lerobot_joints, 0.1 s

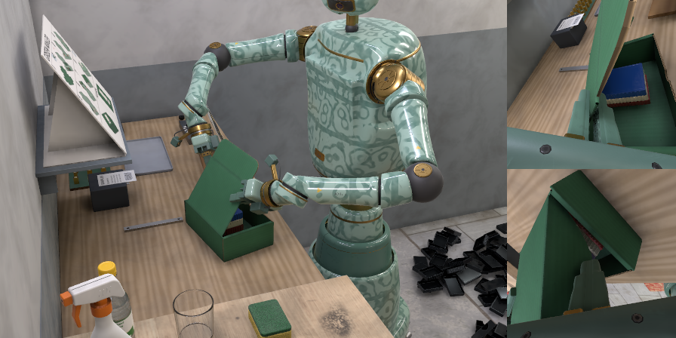R joints 91 26 -102 86 126 -57 88, 501 -6 127, -5 56 -83, -42 -77 -49, 0. L joints 43 62 -52 105 124 -38 -88, 505 195 158, 41 -80 -44, -80 -8 -60, 7. Torso joints 349. Base. Camera 964 1419 917, -34 -82 -46, -92 39 -2
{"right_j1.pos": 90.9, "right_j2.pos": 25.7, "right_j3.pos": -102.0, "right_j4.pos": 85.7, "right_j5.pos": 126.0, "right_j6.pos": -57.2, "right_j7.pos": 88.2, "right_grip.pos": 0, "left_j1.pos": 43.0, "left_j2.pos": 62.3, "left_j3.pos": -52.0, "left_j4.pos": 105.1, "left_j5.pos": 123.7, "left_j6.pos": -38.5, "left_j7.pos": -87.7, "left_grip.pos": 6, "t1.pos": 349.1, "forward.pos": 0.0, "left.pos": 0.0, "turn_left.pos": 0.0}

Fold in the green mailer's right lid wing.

{"right_j1.pos": 91.3, "right_j2.pos": 25.0, "right_j3.pos": -103.4, "right_j4.pos": 86.2, "right_j5.pos": 124.3, "right_j6.pos": -57.0, "right_j7.pos": 90.3, "right_grip.pos": 0, "left_j1.pos": 38.5, "left_j2.pos": 62.9, "left_j3.pos": -49.9, "left_j4.pos": 107.2, "left_j5.pos": 121.9, "left_j6.pos": -33.6, "left_j7.pos": -94.4, "left_grip.pos": 4, "t1.pos": 349.1, "forward.pos": 0.0, "left.pos": 0.1, "turn_left.pos": 0.0}
